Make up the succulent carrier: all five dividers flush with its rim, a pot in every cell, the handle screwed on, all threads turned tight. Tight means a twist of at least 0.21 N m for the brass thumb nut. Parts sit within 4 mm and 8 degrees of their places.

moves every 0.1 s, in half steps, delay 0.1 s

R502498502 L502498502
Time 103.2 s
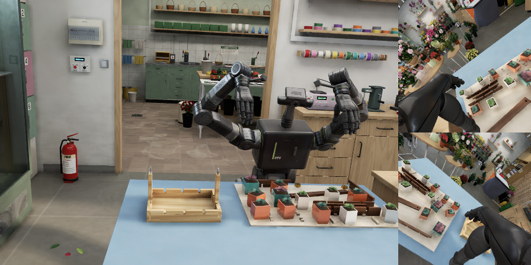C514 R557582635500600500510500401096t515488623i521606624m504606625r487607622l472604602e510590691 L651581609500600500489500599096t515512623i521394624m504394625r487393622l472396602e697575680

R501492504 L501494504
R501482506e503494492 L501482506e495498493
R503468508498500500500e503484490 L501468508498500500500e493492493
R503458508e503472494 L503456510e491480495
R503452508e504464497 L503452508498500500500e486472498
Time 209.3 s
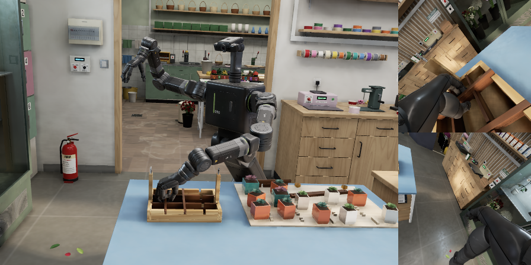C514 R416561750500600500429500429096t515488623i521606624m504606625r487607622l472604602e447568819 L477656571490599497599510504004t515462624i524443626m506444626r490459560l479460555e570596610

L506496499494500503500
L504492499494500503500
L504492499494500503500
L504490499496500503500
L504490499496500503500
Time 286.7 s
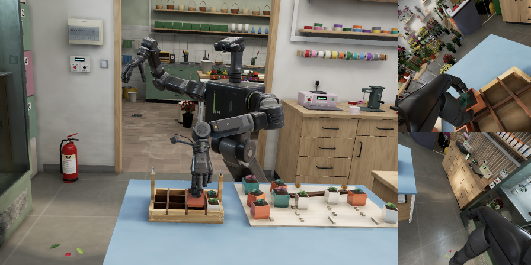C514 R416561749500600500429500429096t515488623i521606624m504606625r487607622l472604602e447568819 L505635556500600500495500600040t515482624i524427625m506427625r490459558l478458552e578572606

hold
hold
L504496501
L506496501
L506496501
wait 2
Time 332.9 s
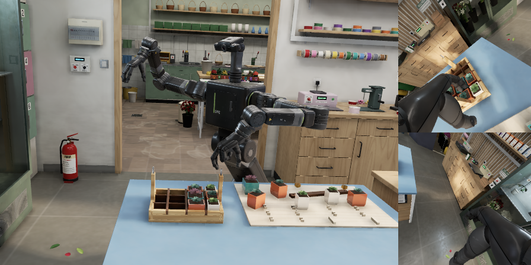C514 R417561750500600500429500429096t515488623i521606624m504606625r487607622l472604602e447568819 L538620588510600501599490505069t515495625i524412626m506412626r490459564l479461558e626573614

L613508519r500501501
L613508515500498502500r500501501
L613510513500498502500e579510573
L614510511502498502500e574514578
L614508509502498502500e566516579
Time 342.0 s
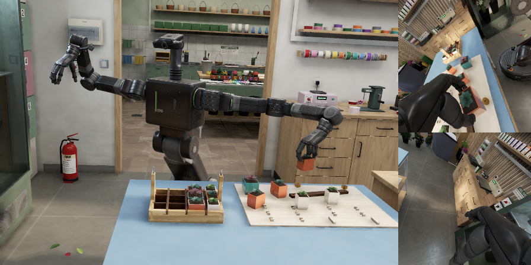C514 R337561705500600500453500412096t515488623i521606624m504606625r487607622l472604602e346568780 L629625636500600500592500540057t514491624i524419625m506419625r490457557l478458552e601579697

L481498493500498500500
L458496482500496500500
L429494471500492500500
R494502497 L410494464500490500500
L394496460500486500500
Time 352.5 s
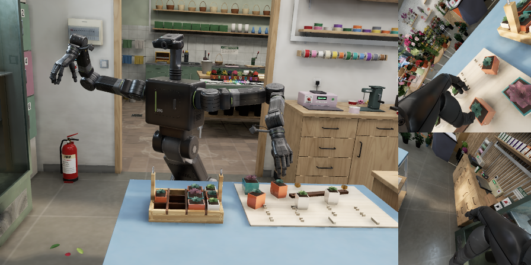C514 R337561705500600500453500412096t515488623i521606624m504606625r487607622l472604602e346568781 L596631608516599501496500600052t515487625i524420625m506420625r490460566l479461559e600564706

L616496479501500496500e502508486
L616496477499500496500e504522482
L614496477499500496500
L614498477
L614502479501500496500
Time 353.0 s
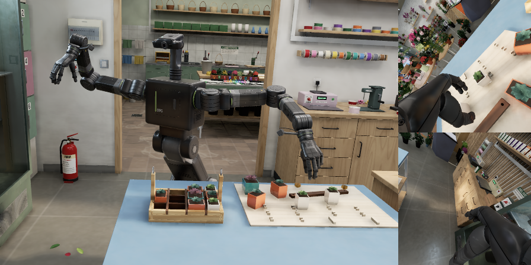C514 R338561705500600500453500412096t515488623i521606624m504606625r487607622l472604602e346568781 L626631604518598501496500600052t515487625i524420625m506420625r490460566l479461559e601566702

L608504480
L587516483501500496500
L558526487501500496500
L529528494
L508520499
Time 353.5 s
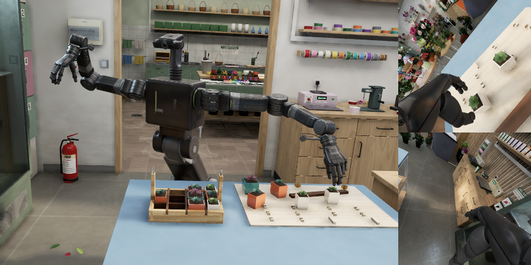C514 R338561705500600500453500412096t515488623i521606624m504606625r487607622l472604602e346568781 L648635600520598501496500600052t515487625i524420625m506420625r490460566l479461559e601574690

L498510500
L496502499
hold
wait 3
L494498497
hold
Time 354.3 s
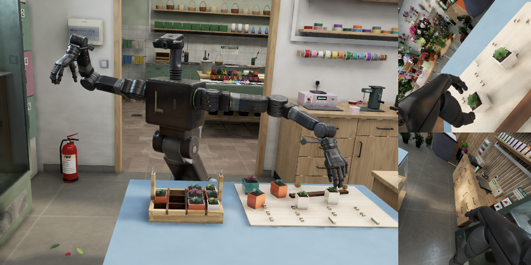C514 R338561705500600500453500412096t515488623i521606624m504606625r487607622l472604602e346568781 L649638600521598501496500600052t515487625i524420625m506420625r490460566l479461559e601575689

hold
hold
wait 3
L496512499
L496528497
L496538497
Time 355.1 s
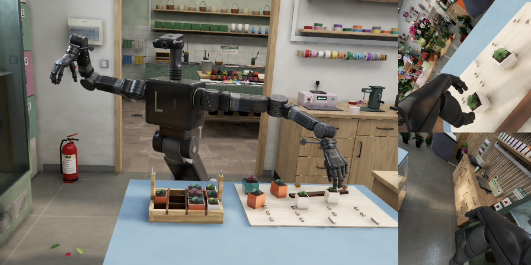C514 R338561705500600500453500412096t515488623i521606624m504606625r487607622l472604602e346568781 L648639600521598501496500600052t515487625i524420625m506420625r490460566l479461559e601576688

L496536497t500497500i500503500m500503500
L498526500t500495500i500505500m500505500
L498516500t500495500i500505500m500505500
L498506500t500496500i500505500m500505500
Lt500496500i500505500m500505500
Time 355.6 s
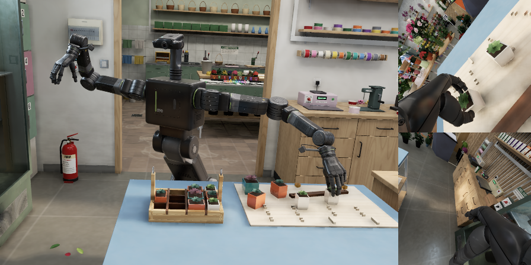C514 R338561705500600500453500412096t515488623i521606624m504606625r487607622l472604602e346568781 L648647600521598501496500600044t515483625i524424625m506424625r490460566l479461559e601578687

L498498500t500501500i500505500m500502500
Lt500496499i500501499
Lt500492499i500501500m500502499r500500497l500500498
Ll500500497
Lt501492499i499503500m500503499r500500497
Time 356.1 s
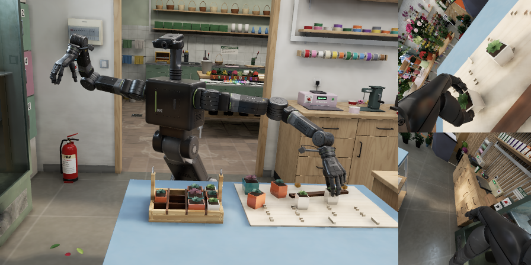C514 R338561705500600500453500412096t515488623i521606624m504606625r487607622l472604602e346568781 L648647600521598501496500600041t515482624i524426625m506426625r490460565l479461559e601579687

Li499505499m500505499r500500497l501500497
Lr500500497
L496486499r500500497l500499498
L496468499
L488442498t500492499i500503500m500503499r500499498l500499498
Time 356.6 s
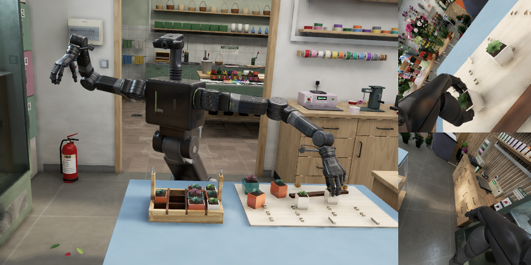C514 R338561705500600500453500412096t515488623i521606624m504606625r487607622l472604602e346568781 L648647600521598501496500600040t516482624i523426625m506427625r490460560l479461555e601578687

L470420498
L442414496500504500500
L416428495500510500500r499499499l500499499
L396448492500516500500
L386468493500518500500
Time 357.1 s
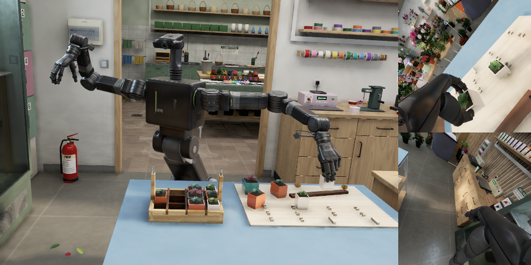C514 R338561705500600500453500412096t515488623i521606624m504606625r487607622l472604602e346568781 L638630599521598500499500600040t515481624i524426626m506426625r490459558l479460553e601570694

L384484493500520500500e499488522
L382492493500522500500
L384494493500524502500
L384494493500528502500
L382496495500532500500
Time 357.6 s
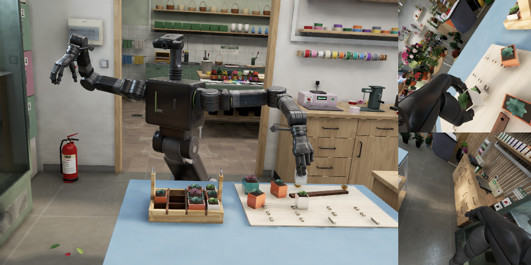C514 R338561705500600500453500412096t515488623i521606624m504606625r487607622l472604602e345568780 L609625597521598496517500599040t515481624i524426626m506426625r490458558l479459552e601566698

L380496494500534500500
L382496493502536500500e501508480
L386496493502538502500e500510472
L390496494500538502500e500512472
L392496494500538500500
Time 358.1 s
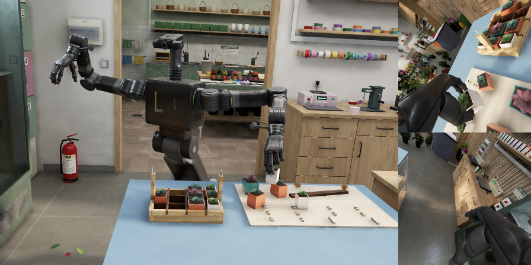C514 R337561705500600500453500412096t515488623i521606624m504606625r487607622l472604602e345568780 L579625595519598490546500589040t515481624i524426626m506426625r490458558l479459552e601566694

L396496494500540500500
L398496493500540500500
L398496493500540502500
L396496492500538502500
L392496494502538500500
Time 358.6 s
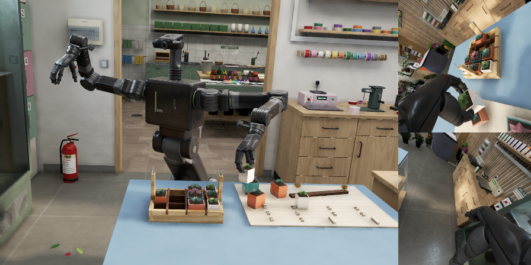C514 R337561705500600500453500412096t515488623i521606624m504606625r487607622l472604602e346568781 L553624592514598484574500568040t515481624i524426626m506426625r490458558l479459552e600568683

L390496494500538500500
L386496493500538500500
L384496493500538500500
L386496493500534500500
L386496493500530502500
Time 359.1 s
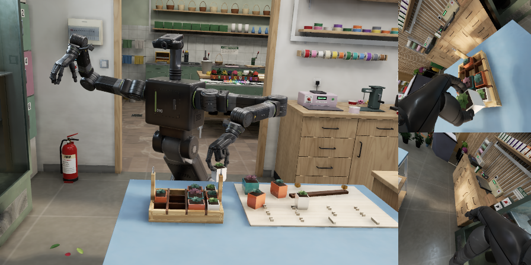C514 R337561705500600500453500412096t515488623i521606624m504606625r487607622l472604602e346568781 L524623590508598481592500539040t515481624i524426626m506426625r490458558l479459552e595572664

L384496493500526502500
L384496493500524500500
L384498493500522500500e430512416
L386498493500518500500
L388508493500516502500
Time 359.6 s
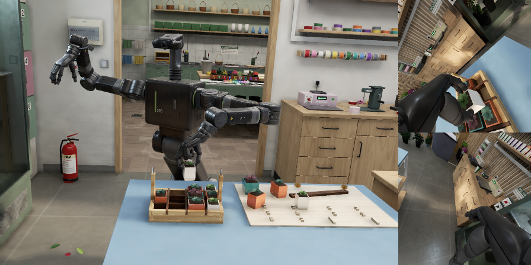C514 R337561705500600500453500412096t515488623i521606624m504606625r487607622l472604602e346568781 L495623588504598480599500516040t515481624i524426626m506426625r490458558l479459552e581577642

L394524494500516502500
L416540495500512500500
L450548497
L480546499
L496532499
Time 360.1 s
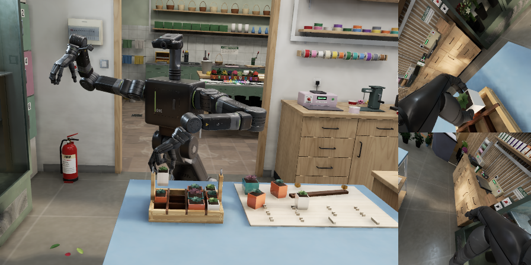C514 R337561705500600500453500412096t515488623i521606624m504606625r487607622l472604602e346568781 L471630586502598480600499505040t515481624i524426626m506426625r490458558l479459552e564581628

L502518500
L502506500498500502500
hold
hold
hold
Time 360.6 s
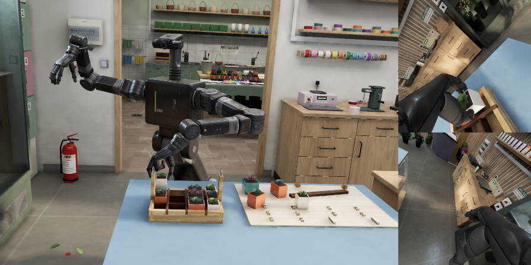C514 R337561705500600500453500412096t515488623i521606624m504606625r487607622l472604602e346568781 L470635586501598479600500506040t515481624i524426626m506426625r490458558l479459552e564583628

hold
hold
L504498501
hold
L504498501
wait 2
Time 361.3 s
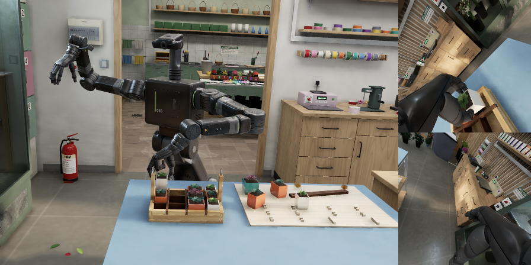C514 R337561705500600500453500412096t515488623i521606624m504606625r487607622l472604602e346568781 L471635586501598479600500506040t515481624i524426626m506426625r490458558l479459552e564583628

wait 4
L500500500
L500504500502502500500
L500506500
L502506502502502500500
L502506502
L502508500
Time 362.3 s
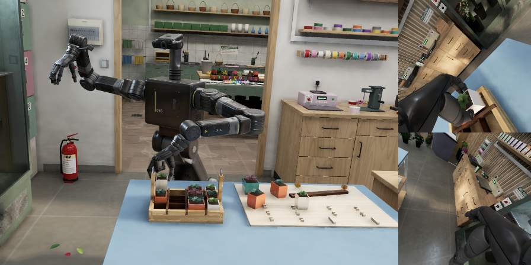C514 R337561705500600500453500412096t515488623i521606624m504606625r487607622l472604602e346568781 L471636587501598480600500504040t515481624i524426626m506426625r490458558l479459552e564583628

L500510500
L500512500
L500512500
L502510500e496496497
L502510500
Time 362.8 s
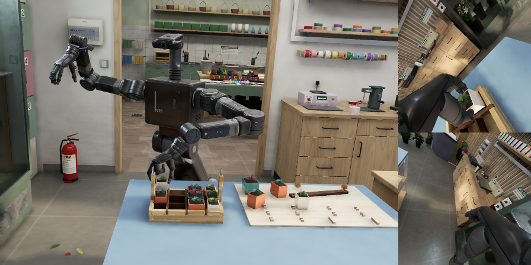C514 R337561705500600500453500412096t515488623i521606624m504606625r487607622l472604602e346568781 L471640587501598480600500504040t515481624i524426626m506426625r490458558l479459552e564585628

L502510498500500500500
L502510500
L500508500
L500510500
L500510500
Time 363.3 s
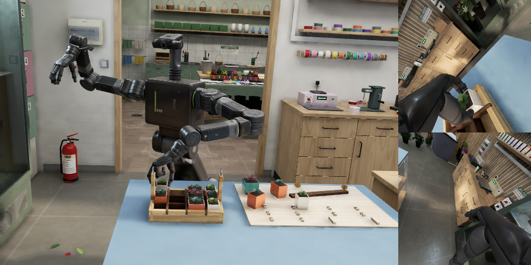C514 R337561705500600500453500412096t515488623i521606624m504606625r487607622l472604602e346568781 L471642587501598480600500504040t515481624i524426626m506426625r490458558l479459552e564585628

L500510500
L500510500
L502512500
L502512500
L502508500
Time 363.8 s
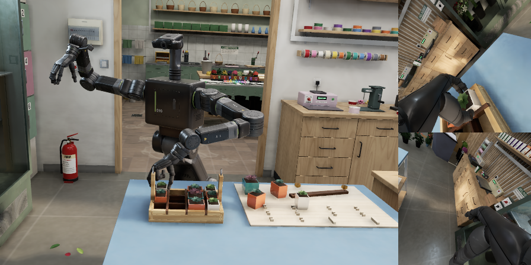C514 R337561705500600500453500412096t515488623i521606624m504606625r487607622l472604602e346568781 L471646587501598480600500504040t515481624i524426626m506426625r490458558l479459552e563586628

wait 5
L500500500t500496500i500502500m500502500
L500502500t501500500i500500501m500501500
Lt500501500i500499500m500499500
L500498500t500501500i500498500m500498500
L502480500t500502500i500497499m500497500
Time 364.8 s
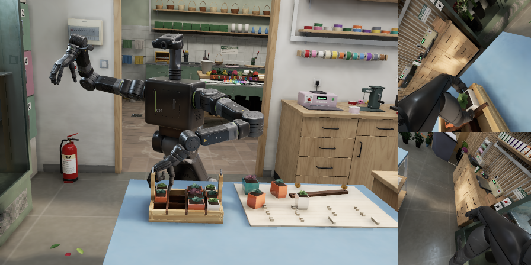C514 R337561705500600500453500412096t515488623i521606624m504606625r487607622l472604602e346568781 L471647587501598480600500504042t515483625i524425626m506426625r490458558l479459552e563586628

L504458501t500503500i500497500m500497500
L518432502500498500500i500497500m500497500
L535416509502492500500t500501500r500500502l500501503
L561424514502480500500t500502500i500497500m500497500l500501504
L578446520504468501500r500501506l500501503
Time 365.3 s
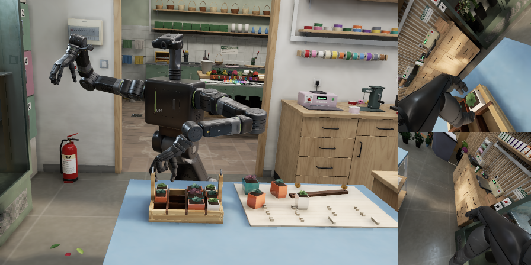C514 R337561705500600500453500412096t515488623i521606624m504606625r487607622l472604602e346568781 L474635588501598480600500506049t515486625i524422626m506422626r490458558l478459553e567582630

L582470521504462501500
L576484518504462501500r500501505l500500502
L567496515504462501500r500500502
L559500514504462501500r500500502
L553502511504460501500l501500502
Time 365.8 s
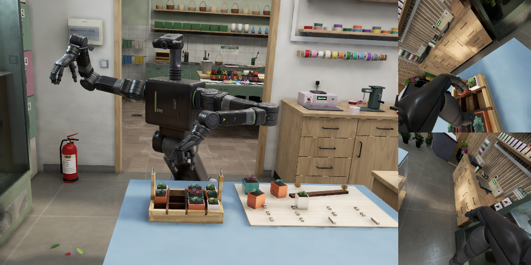C514 R337561705500600500453500412096t515488623i521606624m504606625r487607622l472604602e346568781 L493627593506599484593501536053t515487625i524419626m506419626r490460565l478460557e582577644

L549502508504460501500
L546502506504460501500
L544500504504462503500l500501501
L544502502502462502500
L542502501502462502500
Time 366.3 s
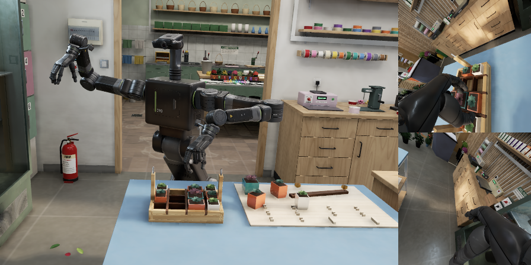C514 R337561705500600500453500412096t515488623i521606624m504606625r487607622l472604602e346568781 L506628596509599490575500566053t515487625i524419626m506419626r490460566l479460559e589575653

L538502501504462503500
L538500499504460503500
L538502499502462502500
L539502497502462502500
L539502497502462502500
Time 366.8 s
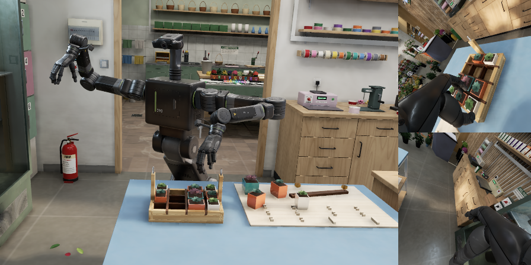C514 R337561705500600500453500412096t515488623i521606624m504606625r487607622l472604602e346568781 L516628597509599494548501588053t515487625i524419626m506419626r490460566l478461560e592573659

L537500495502460502500
L537500493502460502500
L537502493502462502500
L539502493502462502500
L539502491502462502500e505506507
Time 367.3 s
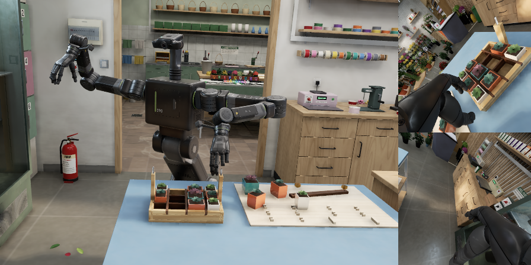C514 R337561705500600500453500412096t515488623i521606624m504606625r487607622l472604602e346568781 L526628596507600499516500599053t515487625i524419626m506419626r490460566l478461560e594572662

L540502489499462504500
L542502487499462504500
L544500486500462502500
L548502484500462502500
L551502482500462502500
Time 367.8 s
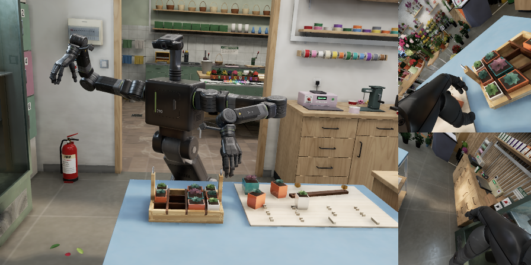C514 R337561705500600500453500412096t515488623i521606624m504606625r487607622l472604602e345569780 L537629594504600501481500598053t515487625i524419626m506419626r490460566l478461560e595572664

L555502479500460502500
L559502478500460502500
L566504474498462502500
L577508470497462504500
L581512468498464502500
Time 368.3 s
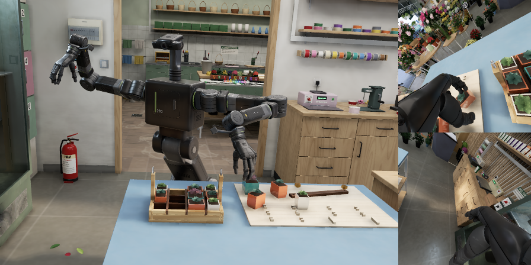C514 R337561705500600500453500412096t515488623i521606624m504606625r487607622l472604602e345569780 L552630589501600501449500586053t515487625i524419626m506419626r490460566l478461560e595572665

L566524474500474502500
L545532482500486500500
L523530491500494500500
L507522495
hold
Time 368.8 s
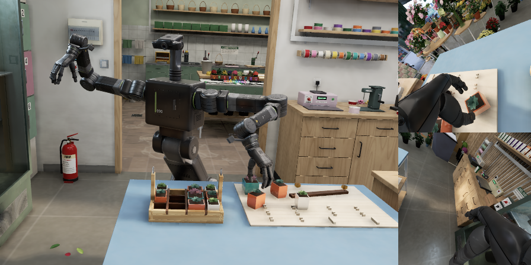C514 R338561705500600500453500412096t515488623i521606624m504606625r487607622l472604602e345569780 L567636584499600500433499574053t515487625i524419626m506419626r490460566l478461560e596571666

hold
L498500500
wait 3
L498498498
L496498497
hold
hold
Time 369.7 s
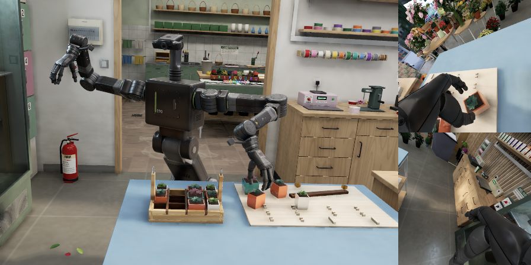C514 R337561705500600500453500412096t515488623i521606624m504606625r487607622l472604602e345569780 L567637584499600500433499574053t515487625i524419626m506419626r490460566l478461560e595571666

L498500498
hold
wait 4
L498514498
L501532496498498498500
L501540496
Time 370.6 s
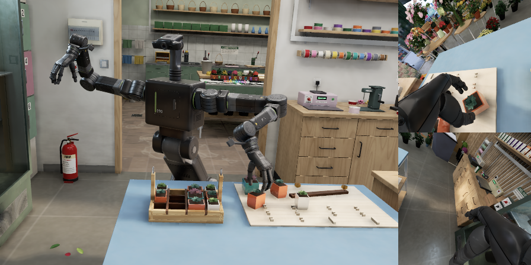C514 R337561705500600500453500412096t515488623i521606624m504606625r487607622l472604602e345569780 L566639584499600500433500574053t515487625i524419626m506419626r490460566l478461560e595572665

L498538498t500497500i500503500m500503500
L498528498t500495500i500505500m500505500
L498518500i500506500m500505500
L500508500t500495500i500506500m500505500
Lt500496500i500507500m500505500
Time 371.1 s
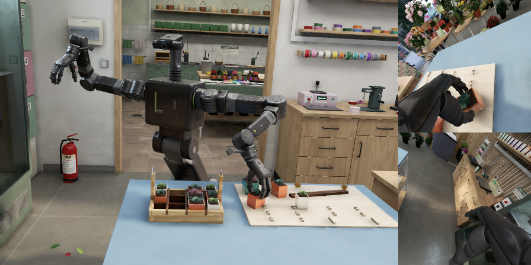C514 R337561705500600500453500412096t515488623i521606624m504606625r487607622l472604602e345569780 L567647584500600499432501574044t515483625i524424626m506424625r490460566l478461560e594573663

L498500498t500500499i500502500m500505500
Lt500497499i500503499m500501499
Lt500492499i499504499m500502499r500500498l501500498
Lt501490499r500500497
Ll501499497
Lm500503499r500500497
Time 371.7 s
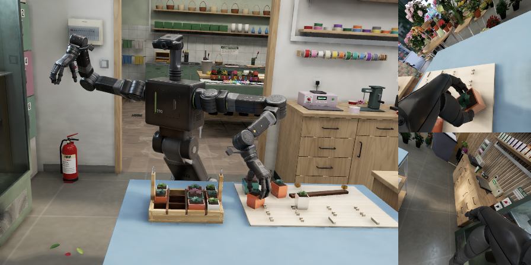C514 R337561705500600500453500412096t515488623i521606624m504606625r487607622l472604602e345569780 L567647584500600499432501574040t515482624i524427626m506427625r490460564l479461558e594573662

Li500504499r500500497l501500498
L500488498l500500498
L500470500t501492499r500500497l500500498
L492442503
L477418509r500499497l500499498e508500513
L455412518500506500500e505504509
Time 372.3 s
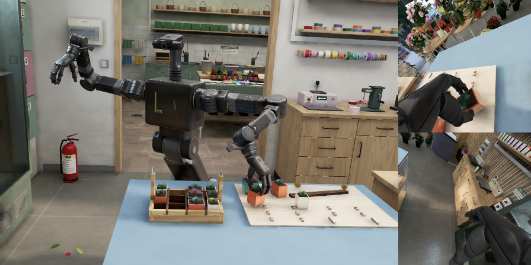C514 R338561705500600500453500412096t515488623i521606624m504606625r487607622l472604602e345569780 L566642584500600499432501574040t515482624i524427625m506427625r490460560l479460554e595572664

L430424529502512500500
L412450537502518500500
L400470541502522500500r500499499l500499499
L394484539500528500500
L391490532500534500500
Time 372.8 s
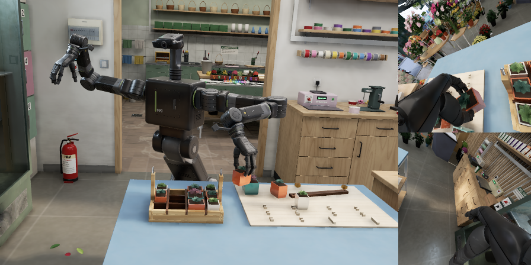C514 R337561705500600500453500412096t515488623i521606624m504606625r487607622l472604602e346568781 L549626591500600499441500581040t515482624i524427625m506427625r490459558l478459553e594573663

L390494524502538500500
L392492512502538500500
L391494500502538500500
L388494489500536500500
L388494479500534500500
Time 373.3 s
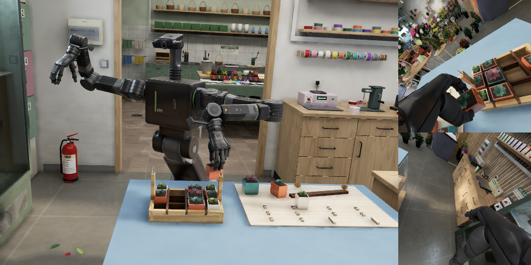C514 R337561705500600500453500412096t515488623i521606624m504606625r487607622l472604602e346568781 L521624596500600500469500595040t515482624i524427625m506427625r490458557l478458552e587575650

L389496471500528502500e431512428
L391506468502522502500e426510432
L397522466500518500500e421512437
L421536474500512500500
L453548486
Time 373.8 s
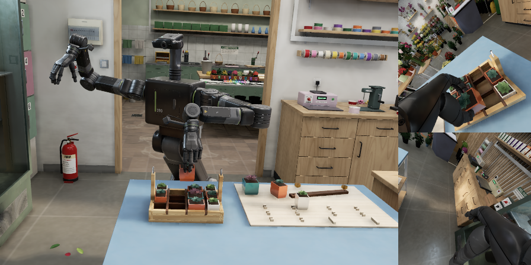C514 R337561705500600500453500412096t515488623i521606624m504606625r487607622l472604602e346568781 L493625589500600501493500600040t515482624i524427625m506427625r490458557l478458552e569579631

L483546494
L498534500
L502516500
hold
hold
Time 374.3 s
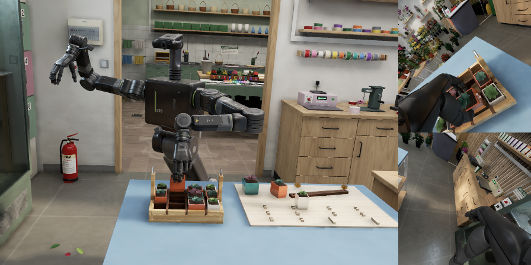C514 R337561705500600500453500412096t515488623i521606624m504606625r487607622l472604602e346568781 L487635587500600501495499600040t515482624i524427625m506427625r490458557l478458552e563583628

hold
hold
hold
L504498501
hold
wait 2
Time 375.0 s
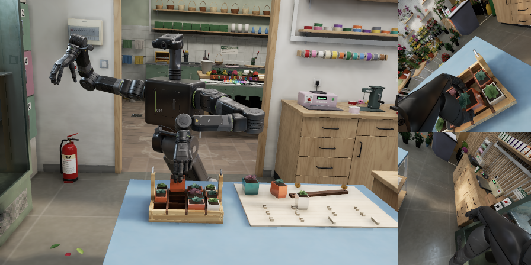C514 R337561705500600500453500412096t515488623i521606624m504606625r487607622l472604602e346568781 L487635587500600500495500600040t515482624i524427625m506427625r490458557l478458552e563583628

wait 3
L502500500
L500504498
L500506498
L500508498500502502500
L500508500
L502510500
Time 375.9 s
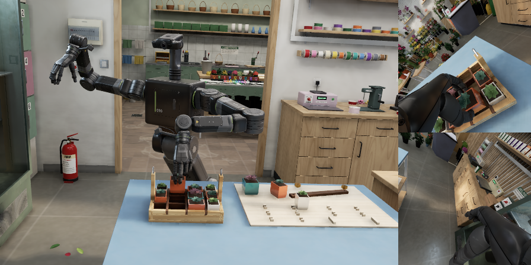C514 R337561705500600500453500412096t515488623i521606624m504606625r487607622l472604602e346568781 L487637587500600500495500600040t515482624i524427625m506427625r490458557l478458552e564583628

L502510500
L502510500
L500510500
L500510500
L500510500
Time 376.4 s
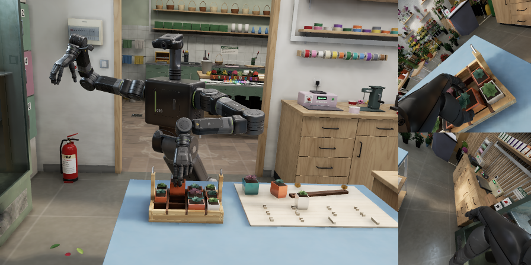C514 R337561705500600500453500412096t515488623i521606624m504606625r487607622l472604602e346568781 L487640587500600500495500600040t515482624i524427625m506427625r490458557l478458552e564584628

L500510500
L500510500
L500510498
L502510498
L502510500
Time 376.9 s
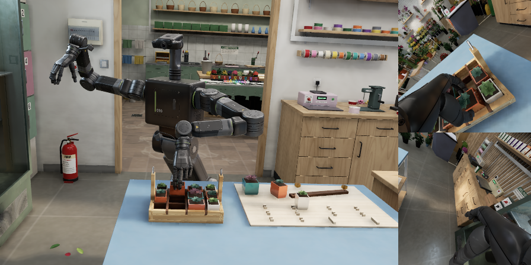C514 R337561705500600500453500412096t515488623i521606624m504606625r487607622l472604602e346568781 L487643587500600500496500600040t515482624i524427625m506427625r490458557l478458552e563585628

L502510500
L500510500
L500510500
L500510500
L502508500
